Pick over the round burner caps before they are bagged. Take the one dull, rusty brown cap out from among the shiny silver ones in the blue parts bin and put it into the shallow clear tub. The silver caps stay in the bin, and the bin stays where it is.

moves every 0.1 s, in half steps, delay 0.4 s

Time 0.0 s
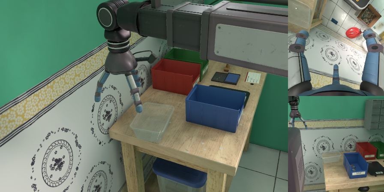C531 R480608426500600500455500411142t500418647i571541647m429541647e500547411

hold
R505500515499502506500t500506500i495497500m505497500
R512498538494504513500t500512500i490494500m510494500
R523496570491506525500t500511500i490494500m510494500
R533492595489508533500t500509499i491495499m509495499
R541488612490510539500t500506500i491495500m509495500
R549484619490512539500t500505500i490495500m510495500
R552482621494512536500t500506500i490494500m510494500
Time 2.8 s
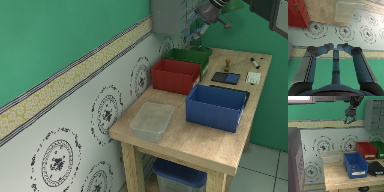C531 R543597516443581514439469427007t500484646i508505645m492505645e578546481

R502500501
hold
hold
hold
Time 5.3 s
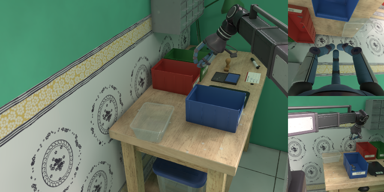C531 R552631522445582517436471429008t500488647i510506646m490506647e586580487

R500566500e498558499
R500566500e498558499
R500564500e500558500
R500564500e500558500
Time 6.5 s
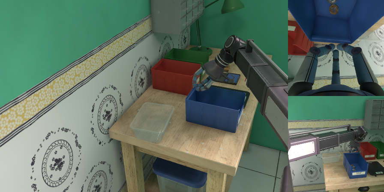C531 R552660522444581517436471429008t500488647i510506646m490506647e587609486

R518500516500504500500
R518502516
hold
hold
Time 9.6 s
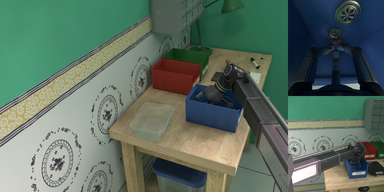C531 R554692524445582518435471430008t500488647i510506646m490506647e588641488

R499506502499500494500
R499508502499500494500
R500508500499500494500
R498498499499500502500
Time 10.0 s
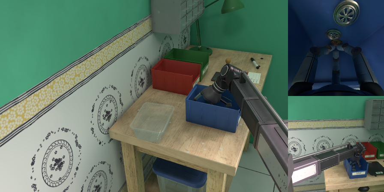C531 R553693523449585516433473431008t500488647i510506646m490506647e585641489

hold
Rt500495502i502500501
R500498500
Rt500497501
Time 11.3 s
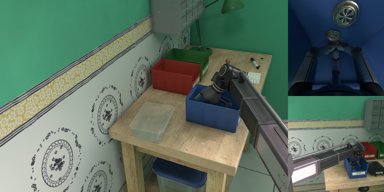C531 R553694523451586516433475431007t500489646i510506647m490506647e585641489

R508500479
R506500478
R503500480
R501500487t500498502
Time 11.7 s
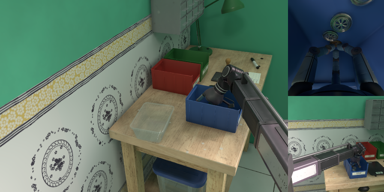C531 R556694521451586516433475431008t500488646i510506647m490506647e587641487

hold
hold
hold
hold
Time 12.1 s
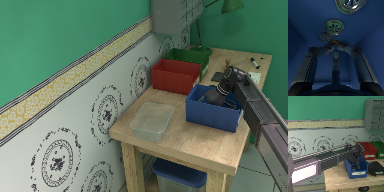C531 R557694518451586516432475431008t500488646i510506647m490506647e588641483

R500490500t500496501e502490501
R500474500e502474501
R500456500e502458501
R500448500t500501499e502450501
R500456500t500503499e502456501
R500472500e502472501
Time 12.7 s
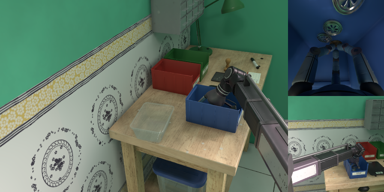C531 R557694517451586516432475431008t500488647i510506647m490506647e588641482

hold
hold
hold
R500508500501494494500t500497500i502501500m498502500
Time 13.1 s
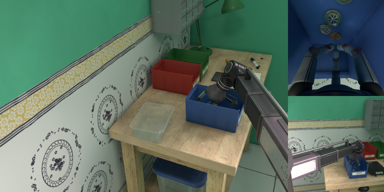C531 R557686517451586516433475431009t500487647i510506647m490506647e588633482

R499514502502486485500t500492500i507504500m493504500
R497520501503478476500t500487500i512507500m488507500
R497522501503472472500t500486500i513508500m487507500
R497524501504470470500
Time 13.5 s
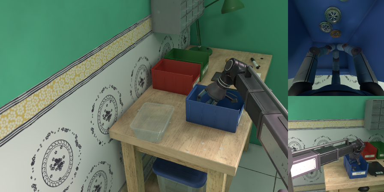C531 R557685517451586516433475431008t500488647i510506647m490506647e588632482

R496522502503468469500i505503500m495503500
R498520503501468468500
R496516502501466468500
R499514502498466468500
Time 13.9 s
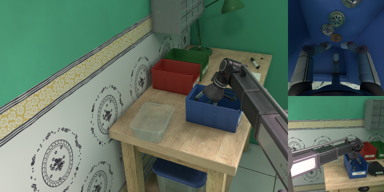C531 R557688517461591512439484422035t500474647i522513646m478512647e584632484

R497512501498466468500
R496510502496466469500
R496506502494466471500
R496504502494470475500
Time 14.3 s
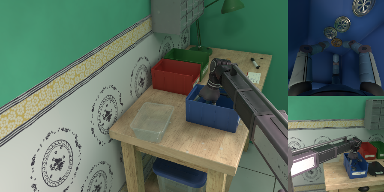C531 R557692517477597507453495412042t500471647i525514646m475514647e576632488

R499502502495478481500
R500500500497486489500
hold
hold
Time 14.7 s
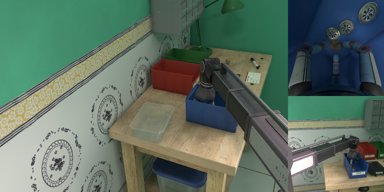C531 R557693517493600502471500404042t500471647i525514646m475514647e567632491

hold
hold
hold
R500502500
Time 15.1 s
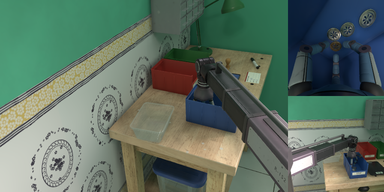C531 R557694517500600500479500402042t500471647i525514646m475514647e562632493

R500504500
R500506500
R500508500
R500510500
R500510500
R498510499
R498508499
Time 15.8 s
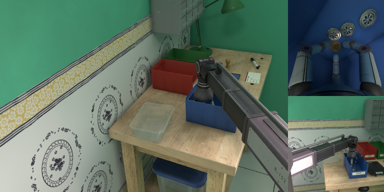C531 R557694517500600500479500402042t500471647i525514646m475514647e562633493

R500500500e500498500
hold
hold
Ri500500501
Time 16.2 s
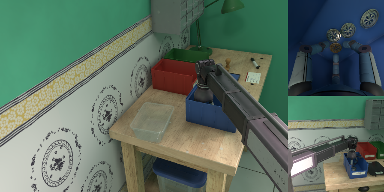C531 R557696517500600500479500402042t500471646i525514646m475514646e562634493

hold
Rt500504500i497498500m503499500
Rt500505500i496498500m504498500
Rt500505500
Rt500505500i496498500m504498500
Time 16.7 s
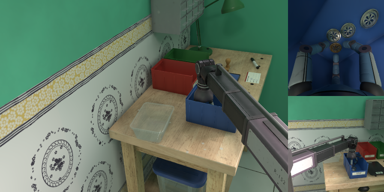C531 R557696517500600500479500402042t500471646i525514646m475514646e562634493

Rt500505500i497498500m504498500
Rt500505500i497498500m504498500
Rt500505500i497498500m504498500
R500500500t500499500i496498500m499500500
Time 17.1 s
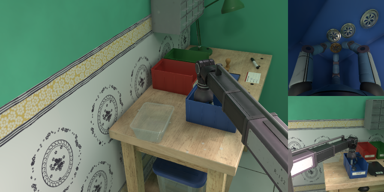C531 R557696517500600500479500402034t500476647i521512646m478512646e562634493

Rt500501499i499499499m502499499
Rt500505498i495497498m506496498
Rt500507498i494497497m508496497
Rt500506498m507496497
Ri495497498
hold
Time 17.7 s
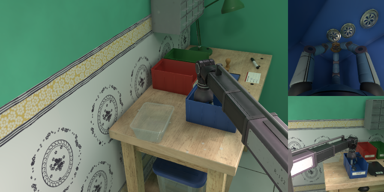C531 R557696517500600500479500402027t500479646i518510646m481511646e563634493

hold
R499498502
R499490502e500490500
R499476502e500476500
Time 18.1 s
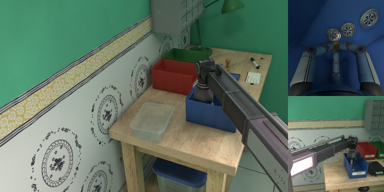C531 R557695517500600500479500402021t500483645i516509645m483510645e562634493

R500458500e500460500
R501442498e500448500
R500428500e500442500
R500428500e500442500
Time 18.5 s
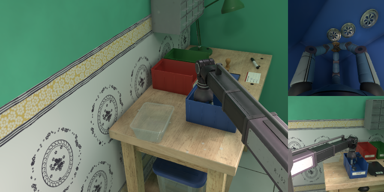C531 R557695518500600500479500402021t500483645i516509645m483510645e562634493

R500426500e500442500
R500430500e500442500
R500430500e500442500
R500430500e500442500
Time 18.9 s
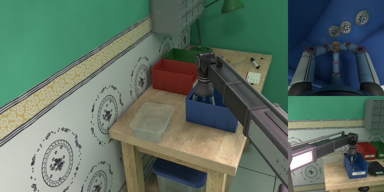C531 R557686517500600500479500402021t500483645i516509645m483510645e563626493

R500430500e500442500
R500428500e500442500
R500432500e500442500
R500440500e500442500
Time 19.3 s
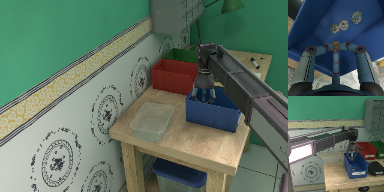C531 R557676517500600500479500402021t500483645i516509645m483510645e563616493

R500456500e500456500
hold
hold
hold
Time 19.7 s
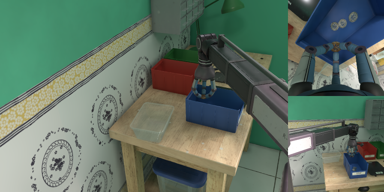C531 R557666517500600500479500402021t500483645i516509645m483510645e563606493

R493500496511500502500
R484498492521500504500
R471494487532498508500
R459488482540498511500
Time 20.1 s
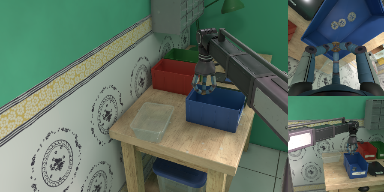C531 R557662517500600500479500402021t500483645i516509645m483510645e563600493

R448482477545496511500
R440474475547496512500
R429468470547496515500
R417462468543496517500
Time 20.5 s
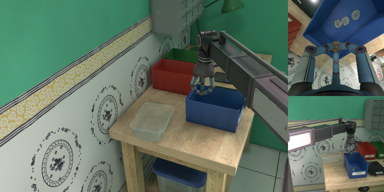C531 R554661517497599512480511403021t500483645i516509645m483510645e562600487

R400464464536494518500
R386472460526492516500
R375490458505492510500
R374510460486492503500
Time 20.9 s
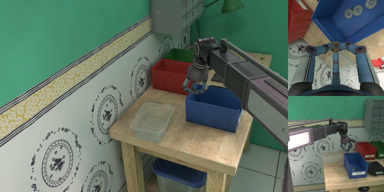C531 R544657513489592538480535408021t500483645i516509645m483510645e558600468

R384528466471492494500
R399536473462494489500
R415536478458494484500
R427530481456496480500
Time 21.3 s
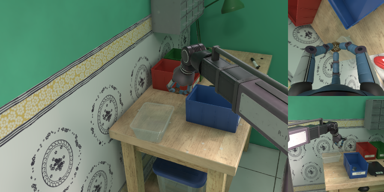C531 R525653507480586548480544413021t500483645i516509645m483510645e548600454

R437524485457496478500
R446516488457498478500
R459510491462498481500
R473504495472498485500
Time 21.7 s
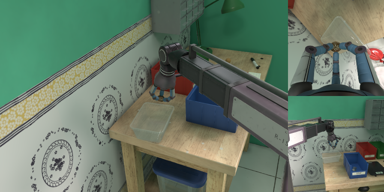C531 R508659501485595528486526405021t500483645i516509645m483510645e531601460

R486502496483498490500
R494500499
R498500499
hold
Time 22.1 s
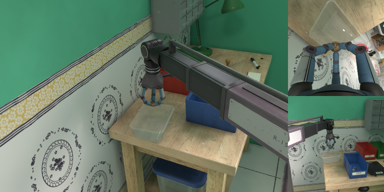C531 R499662499497600505489505401021t500483645i516509645m483510645e515600473

hold
R500504500
R500514500e502514501
R500528500e502528501
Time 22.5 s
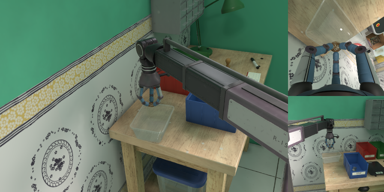C531 R498662498500600500490500401021t500483645i516509645m483510645e511600477

R500546500e502542501
R500560500e502552501
R500570500e502558501
R500572500e502558501
R500572500e502558501
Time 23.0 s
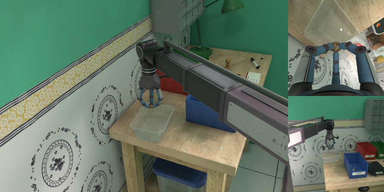C531 R498665498500600500490500401021t500483645i516509645m483510645e511602477

R500570500e502558501
R500570500e502558501
R500572500e502558501
R500570500e502558501
